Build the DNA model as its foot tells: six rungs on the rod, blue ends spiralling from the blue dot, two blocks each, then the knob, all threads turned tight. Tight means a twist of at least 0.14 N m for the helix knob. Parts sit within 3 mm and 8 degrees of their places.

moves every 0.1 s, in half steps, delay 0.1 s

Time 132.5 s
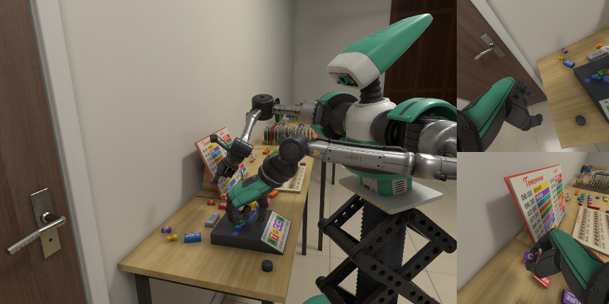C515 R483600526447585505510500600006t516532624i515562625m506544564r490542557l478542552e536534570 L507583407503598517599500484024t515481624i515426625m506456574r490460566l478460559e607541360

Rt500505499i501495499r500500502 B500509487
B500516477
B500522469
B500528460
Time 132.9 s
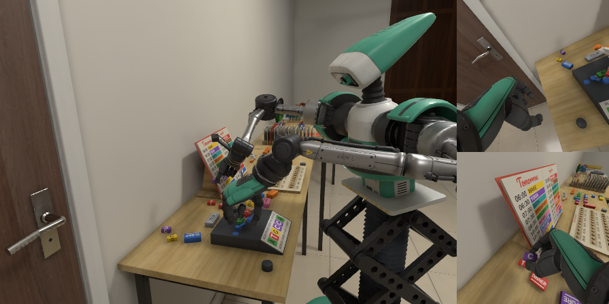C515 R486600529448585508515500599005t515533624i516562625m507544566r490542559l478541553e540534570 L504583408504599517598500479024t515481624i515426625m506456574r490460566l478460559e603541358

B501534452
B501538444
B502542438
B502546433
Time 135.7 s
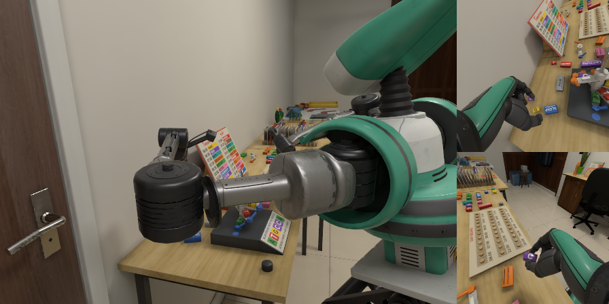C515 R558600538478585548591500541005t515533624i516562625m507544566r490542559l478541553e623534514 L466583458516598506535500406024t515481624i515426625m506456574r490460566l478460559e476541348

hold
R491486485500490500500 L486520502
R479468466500480500500 L469544507
R467452448500468500500 L451568510
R460442438500460500500 L442582513
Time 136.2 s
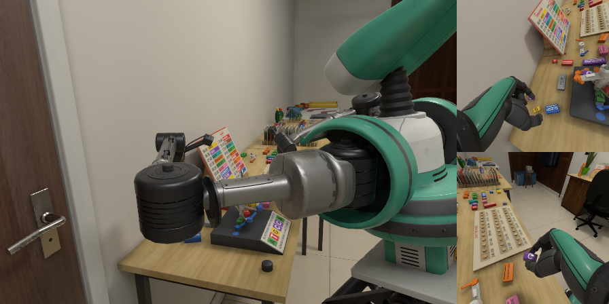C515 R556596535475585546588500548005t515533624i516562625m507544566r490542559l478541553e623532514 L463587459516598506535500406024t515481624i515426625m506456574r490460566l478460559e476543349

R454436429500456500500e491448488 L439590513500500500500
R451436423500454500500e491438485 L442586513
R447444418500452500500 L451568510
R445456414500452500500t501505499m500500501 L467548507
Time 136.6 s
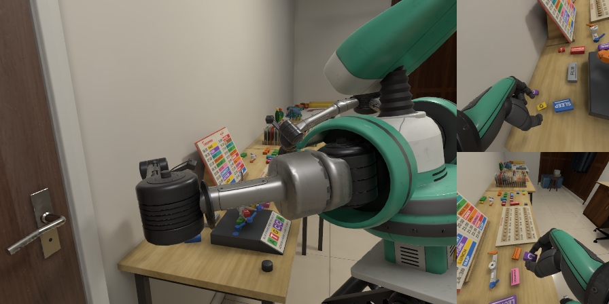C515 R545583519461585536568500573005t515533624i516562625m507544566r490542559l478541553e622522512 L450606462517598506535500406024t515481624i515426625m506456574r490460566l478460559e475548356

R442470411500452500500i500494498 L482524504
R441486410499452502500t502506498i501493498
R439504409499452502500t501507498i501492498m500500499r500500499l500500499
R441520410500452500500t501509497i502491497m500500497r500500498l500501498
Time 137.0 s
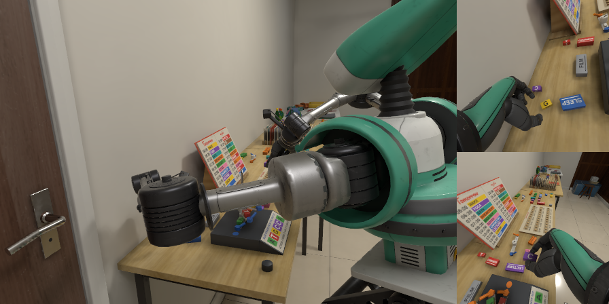C515 R532577499451585520537500593005t516533624i515562625m507544567r490542559l478541553e616518509 L445612463516598506535500406024t515481624i515426625m506456574r490460566l478460559e475551359

R446532420500456500500t500510497i501490497r500501497e454502487
R453538433499462502500t500511497i501489497 Le499496502
R467538454499478502500m500501499
R483534474t501511497
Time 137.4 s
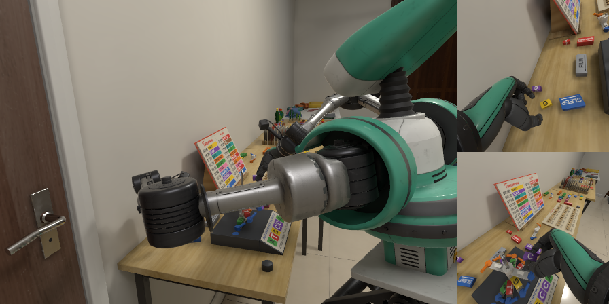C515 R521583481448585503505500600005t516533624i515561625m507544564r490543557l478542552e605518506 L445613462516598506535500406024t515481624i515426625m506456574r490460566l478460559e474551359

R494524488t501509497i502491497
Rt500505498i501494498
Rt500504499i501495499m500499501r500500501l501500501
Rm499499502r500499502l501499501
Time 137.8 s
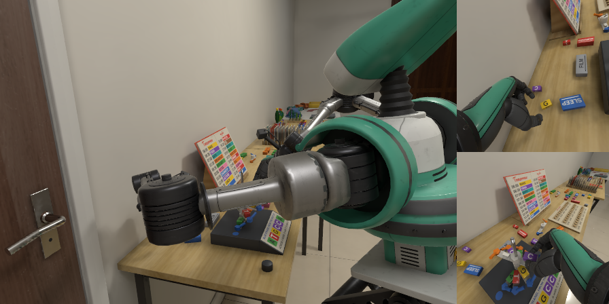C515 R518588477447585501502500600005t516533624i516561625m507545563r490543556l478542551e601520505 L445612462516598506535500406024t515481624i515426625m506456574r490460566l478460559e475550359

R500500500m499499503l501499502
R498504499501502498500
R494506498503506500500
R492508497503508500500
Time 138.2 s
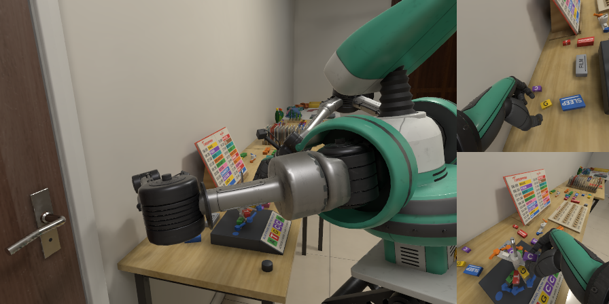C515 R518588477447585502503500600005t516532624i516562626m506544566r490542558l479541553e600520505 L445612462516598506535500406024t515481624i515426625m506456574r490460566l478460559e475550359

R497508498
R500508500
R500508500
R500508500
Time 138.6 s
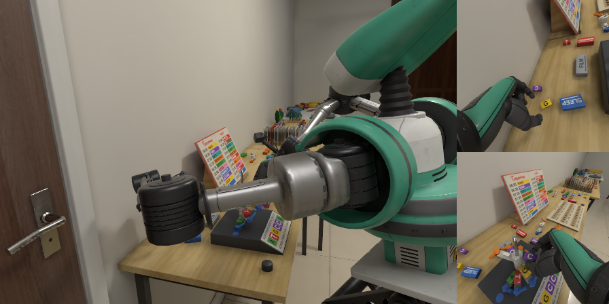C515 R517590477448585505506498600005t516532624i516562626m506544566r490542559l479541553e597521504 L445612462516598506535500406024t515481624i515426625m506456574r490460566l478460559e474550359

R500508500
R500508500
R500508500
R501510498r500500501
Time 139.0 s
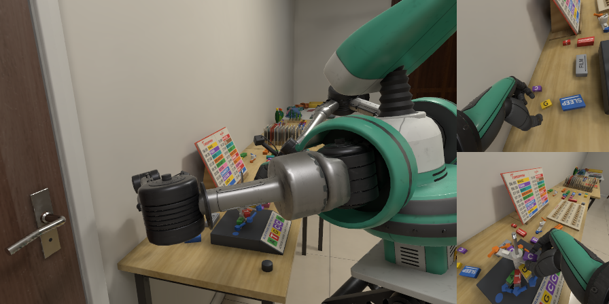C515 R517592477448585505507498600005t516533624i516562626m506544566r490542559l479541553e597522504 L445612462516598506535500406024t515481624i515426625m506456574r490460566l478460559e475550359

R501512498t500506499i500493498
R500512500t500507498i501492497m500500499r500500499
R500498500t500508498i501491497m500501498l500501499
Rt500509497r500501498l500501498
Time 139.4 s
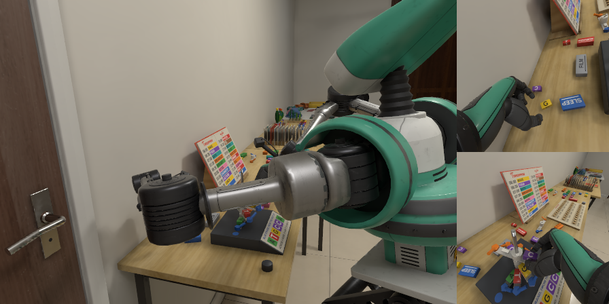C515 R517594477447585505506498600005t517533624i515561625m506544566r490542559l479541554e596523504 L445612462516598506535500406024t515481624i515426625m506456574r490460566l478460559e475550359

Rm500501498r500501498
hold
hold
hold
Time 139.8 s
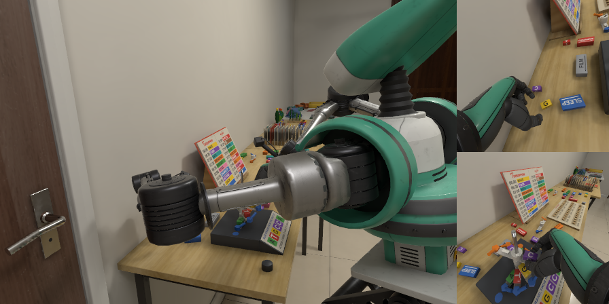C515 R517593477448585505506498600005t516533624i515561625m506545564r490543557l478542552e596523504 L445612462516598506535500406024t515481624i515426625m506456574r490460566l478460559e475550359

R500498500t500505499i501496499
R500496500m500499501r500500501l500500501
R501494498m500499502r500499502l500499501
R501496496502504497500m500499503l501499502
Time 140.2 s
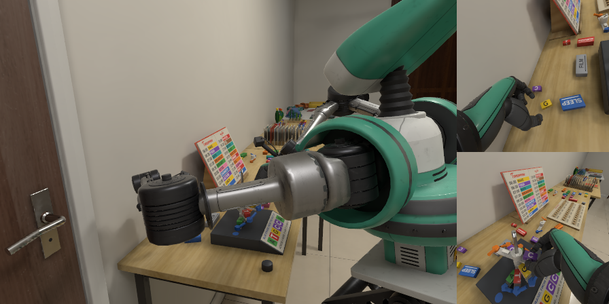C515 R517593477448585505506498600006t516532624i516562625m506545564r490543557l478542552e596523504 L445612462516598506535500406024t515481624i515426625m506456574r490460566l478460559e475550359

R499498494505506497500
R498502496
R500506497
R500508500
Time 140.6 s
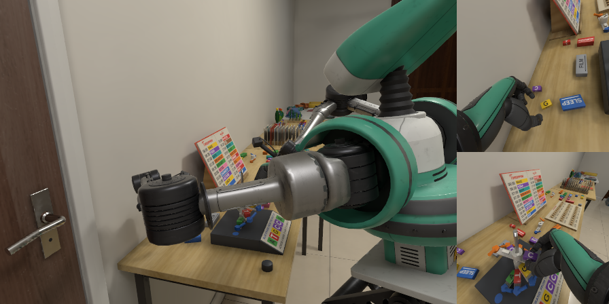C515 R517593476449586508509496600005t516532624i516562625m506544566r490542559l479541553e594523502 L445612462516598506535500406024t515481624i515426625m506456574r490460566l478460559e475550359

R502508501500498500500
R500508503500492500500
R500506503500490500500
R502504501
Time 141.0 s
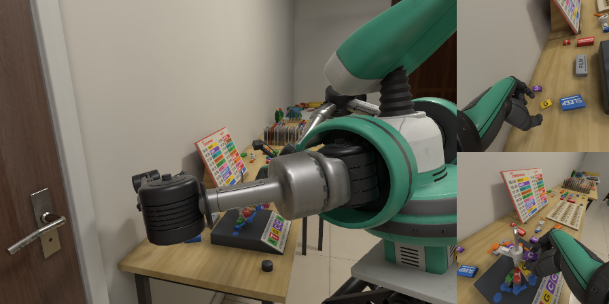C515 R517595476449586507506496600005t516532624i516562625m506544566r490542559l479541554e594523503 L445612462516598506535500406024t515481624i515426625m506456574r490460566l478460559e475550359

R502502501500498500500
hold
R500500500t500506498i500494498
Rt500504499i500496499 L502504504t500496500i500503500
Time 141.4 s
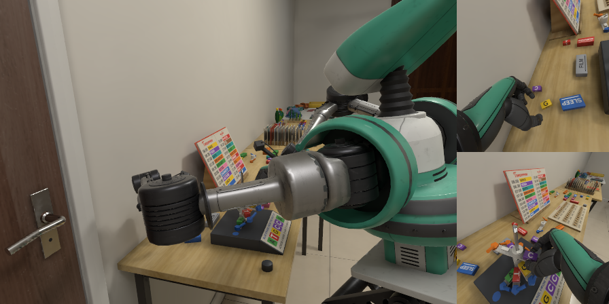C515 R517595477449586505504496600005t516532624i516562625m506544566r490542559l479541554e595523503 L445612462516598506535500406024t515481624i515426625m506456574r490460566l478460559e475550359

R500498500t500501500i500499500 L509518515500498500500t500495500i500505500
Rt500499500i500501500 L514534521t500499500i500502500
Rt500499500i500502500 L514546521500496500500t500496499i500504499m500500499
Rt500498500i500502500 L510548516t500501500i499500500m500500501
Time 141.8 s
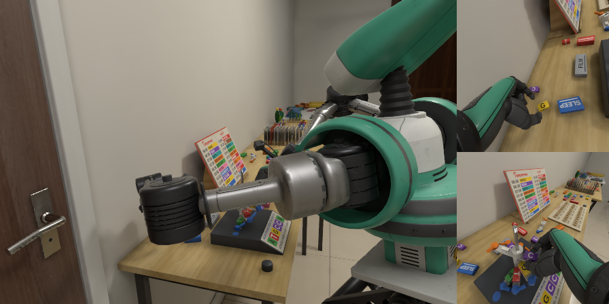C515 R517595476449586505504496600007t516531625i516562625m506544566r490542559l479541554e595523503 L447616465516598506536500407019t515477624i515429625m506456574r490460566l478460559e474551361

Rt500497500i500503500 L505542507t500496500i500504500m500500499
R504494501t500494500i500505500m500500502r500500502l500500501 L502530501t501493499i501507499m500500497r500500498l501500498
R517478498l500498503 L500514500t500501500i500500501m500500499r500500499l501500500
R528462497m500500502 Lt500502500i500498500m500500502r500500501
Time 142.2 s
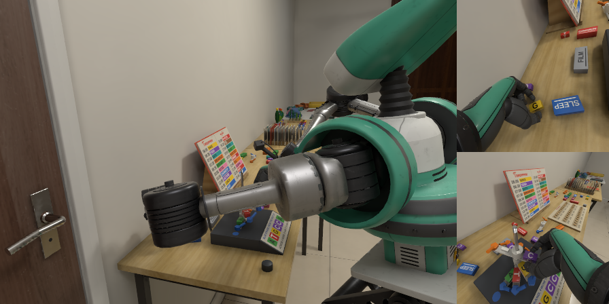C515 R517595477449586505504496600012t516528625i516566625m506544567r490542559l479541554e596523504 L448625467516598506537500407014t515473624i515433625m506456573r490460565l479460559e475555364

R534458496m500500502r500500502l501498503 Lt499504501m500500502
R528462497i499501500m500500502l500500502 Lm500500502l500501501
R514478498m500500502r500500502l500500502
Rm500500502r500500502
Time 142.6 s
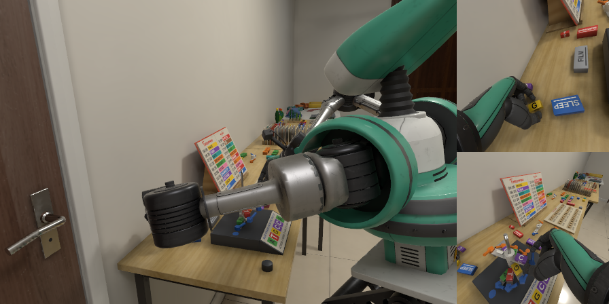C515 R523586476449586505504496600016t515525624i516569625m506544570r490542562l479538557e602519505 L448626467516598507537500407016t515475624i516431625m506456574r490460566l479461559e475555364

Rm500500502l500500501
R500500500m500500502r500500502l500501501
R503498505500504500500m500500502r500499501 Lt500496500i499502500
R510488523498520499500m500500502r500499501 L500504497t500494500i500503500
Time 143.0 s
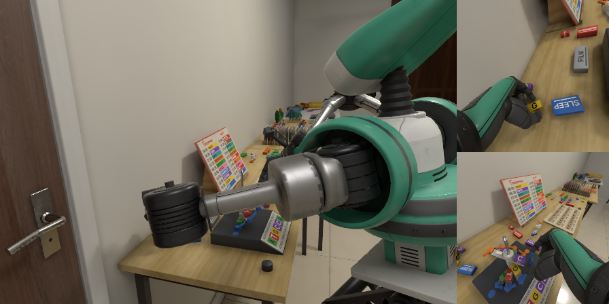C515 R524586476449586505504496600017t515525624i515570625m506544572r490542564l478539559e602518505 L448625467516598506537500407017t515476624i516431625m506457575r490460566l479461560e475555364

R518480542497536498500m500500502r500499501
R522478556497548498500 L498506499t500494500i500504501
R525482565498554496500e502474491 Lt500494499i500503500
R525488568497556495500e498456480 Lt499494499i500505500
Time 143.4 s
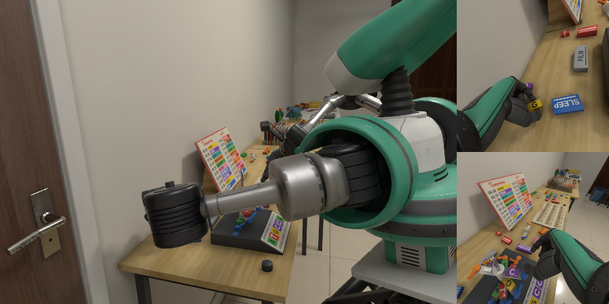C515 R528582484452586516527498596017t515525624i515570625m506543574r490540566l478539559e603518505 L448625467516599506538500407012t516472625i515434625m506457575r490460566l479461560e475555364

R525492568495556496500e496460479 Lt499493500i500506500
R525500568495556496500e495472483 Lt499495500
R524506570497556498500e493490492 L502498501t499498500i500501500
R524514570497556498500e493510502 L503476502t500494498i501505498m500500499r500499499
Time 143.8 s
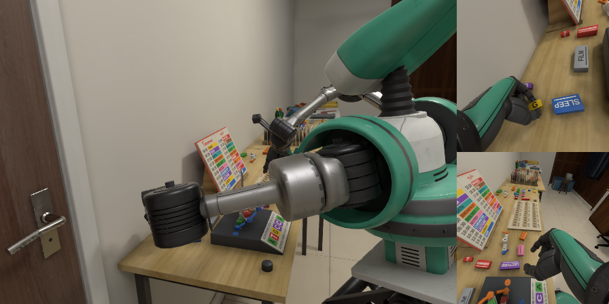C515 R534580500465588531565499576017t515525624i515570625m506543574r490540566l478539559e603510502 L448625467516599506538500407006t516469625i515439626m506457575r490460566l479461560e475555364

R522520566497552498500 L509446505500502500500t501490497i502510497m500500497r500500497l500499498
R522520556496546499500 L523418506500506500500l501500497
R518516539497534500500 L541404509502512501500t500495498i500506498m500500497r500500497l501500497e497464488
R510510520498518499500 L553402511500516500500t500494498i500506498m500500497r500500497l500500497
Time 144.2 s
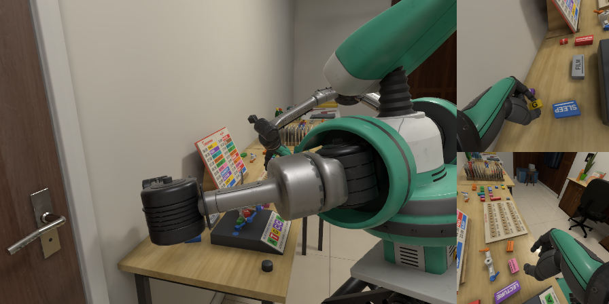C515 R539584515480590539589500546017t515525624i515570625m506543574r490540566l478539559e601514503 L450615468516599506536500407005t516468625i516439626m506456572r490460564l479461558e474552362

L560402514500520500500t501493498i501507498m500500497r500500497
L563404514500520500500t501491497i501508497m500500497r500500497l500500498
L566406513498520499500t501490497i501509497m500500497r500500497l501499498
L573410517500520497500t501489497i502510497m500500497l501499498
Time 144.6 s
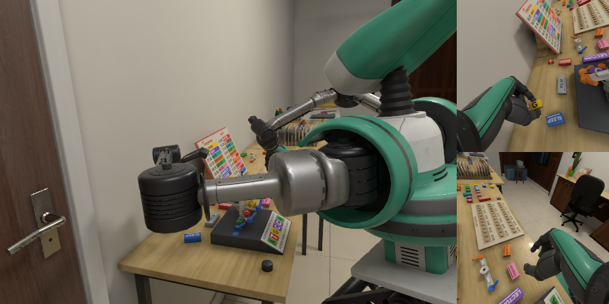C515 R540586517484590540592500538017t515525624i515570625m506543574r490540566l478539559e601515503 L463594470516599504523501403005t516468624i515440625m507456569r491460560l479461555e474545361

L583424517501520498500t501488497i502511497m500500497r499499498l500499498e499472514
L596454517500520500500m500500497
L602486516498518499500t501489497m500500497r500499498l500499499
L596520514500518497500m500499498r500499499l500499499
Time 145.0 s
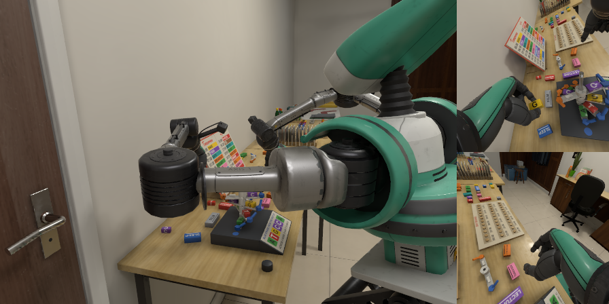C515 R540586517483590540592500538017t515525624i515570625m506543574r490540566l478539559e601515503 L481579474516599502508500400005t516467624i516439626m507456565r490460558l479460552e474540364

L578542511501514498500t501492498i501509497r500499499
L551546507500508500500t500495499i500505498r499498500
L524538501t500496499m500500502l500500501
L508520499r500500502
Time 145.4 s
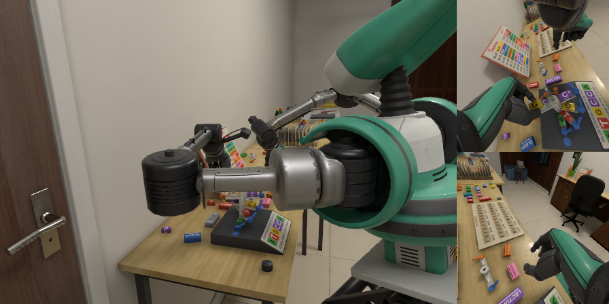C515 R540586517483590540592500538017t515525624i515570625m506543574r490540566l478539559e601515503 L498585476517599500498500400006t516468625i516439625m507455563r490458557l478459551e473542369

L503506500m500501503l501501502
L500500500
hold
L500500500
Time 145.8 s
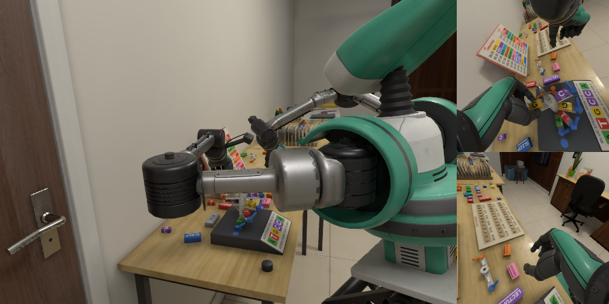C515 R540586517483590540592500538017t515525624i515570625m506543574r490540566l478539559e601515503 L499588476517599500497500400006t516468625i515439625m507456566r490458559l479460553e473543369

L500504503501500498500
L502506507502502497500
L502508504
L502508501
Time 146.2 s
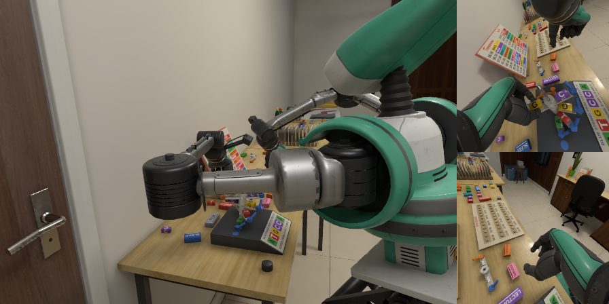C515 R540586517483590540592500538017t515525624i515570625m506543574r490540566l478539559e601515503 L499589477519598500497501400006t516468625i515439625m507456566r490458559l479460553e473544369

L500508500
L500508500
L500508500e500496500
L501508498
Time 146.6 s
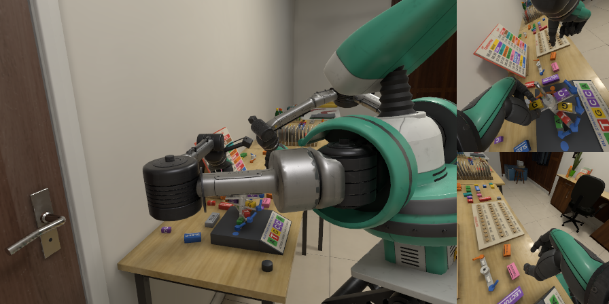C515 R540586517483590540592500538017t515525624i515570625m506543574r490540566l478539559e601515503 L499591477519598500497501400006t516468625i515439625m507456566r490458559l479460553e473545369

L500508500
L500510500
L502508501
L501508498
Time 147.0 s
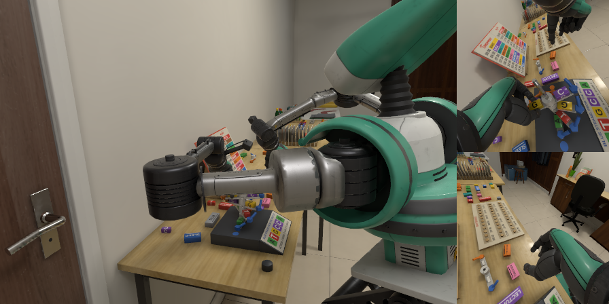C515 R540586517483590540592500538017t515525624i515570625m506543574r490540566l478539559e601515503 L499593477518598500497501400006t516468625i515439625m507456566r490458559l479460553e473545369

L501506498
hold
Lt501493498i501506499
Lt501492498i501507498m500500499
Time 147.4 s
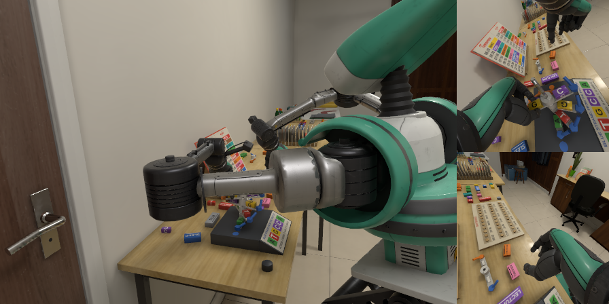C515 R540586517483590540592500538017t515525624i515570625m506543574r490540566l478539559e601515503 L499594477518598501497501400005t516468624i515439625m507456566r490458559l479460553e474545369

Lt501491498i501509498m500499498r500499499l500499499
Rt499499500 Li501509497m500500498r500500498
Rt499495500i500505500 Lt501496499i501504499m500500499r500500499l500500499
Rt500495500 L500500500t500500499i500499500m500501502r500501501l500501501
Rt500496500 Lt500501500r500500501
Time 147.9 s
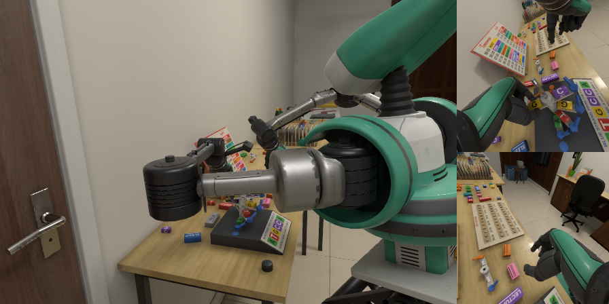C515 R540586517483590540592500538021t515522624i515572625m506544574r490540566l478539559e601515503 L499594477518598501497501400006t516468625i516439625m507456564r490458558l478459552e474545369

Lt500502500i500498500
Lt500502500i500498500
Lt500503500i500496500
R490510510 L496484499t500506500i500494500m500500502r500500502l500500502
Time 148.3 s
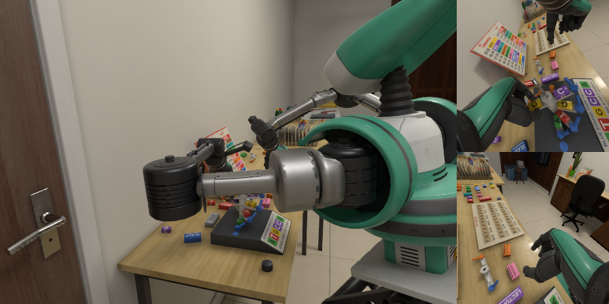C515 R540586517483590540592500538024t515520624i515574625m506544574r490540566l478539559e601515503 L499594477518598500497501400009t516470624i516436625m507457567r490458559l478460554e474545369

R473526527 L486460499i499495500m500499504r500500503
R454544545 L460442499501500506500t499503500r500500504
R437560560 L428436497500500516500m499500502l500500502
R428570568 L403452497500500526500m499500502
